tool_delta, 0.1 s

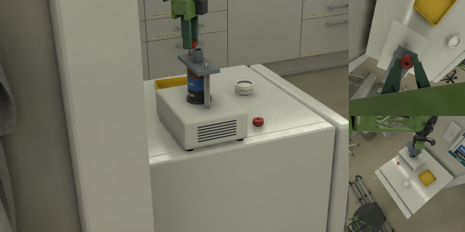R 24 420 1336, 0 100 0, 48 0 88, 27. Base. Camera 627, -2 42 91, 100 4 0

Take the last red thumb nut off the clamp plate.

R477525497500500498490 B500500500
